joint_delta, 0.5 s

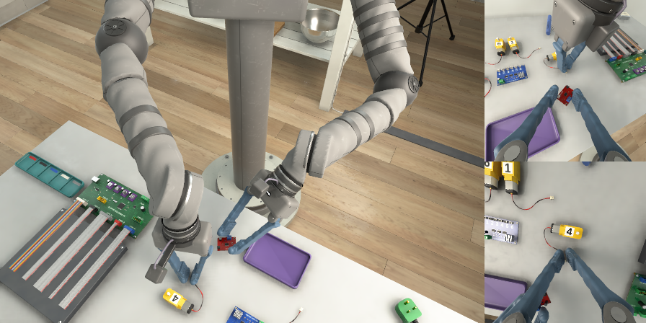R joints 78 1 -94 35 -124 83 16, 726 -55 21, 18 -1 -98, -5 -100 0, 4. L joints 42 26 -49 90 -142 63 -28, 653 24 55, 46 -59 -67, -79 -61 0, 31. Camera 957 89 724, -61 -8 -79, -11 99 -1

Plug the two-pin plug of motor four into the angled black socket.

R494492501486501494496503 L500500500500500500500491
